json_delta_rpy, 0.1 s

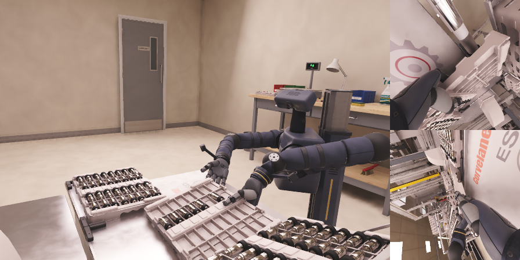R 357 431 843, -40 69 61, 35 72 -60, 29, tips 56 104 74, 26 141 100, 4 154 102, -18 145 97, -40 123 85. L 315 654 779, 75 66 0, 7 -8 99, 15, tips 16 -31 124, 22 -62 125, 4 -61 125, -12 -58 121, -28 -58 109. Camera 260 1369 1158, 21 -95 -21, -97 -22 4

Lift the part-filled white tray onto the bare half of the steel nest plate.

{"right": {"grip": 0.27, "middle": {"middle_x": 0.9, "middle_y": -2.6, "middle_z": 2.2}}, "left": {"position": {"x": -0.3, "y": -0.4, "z": -0.3}, "grip": 0.00}}
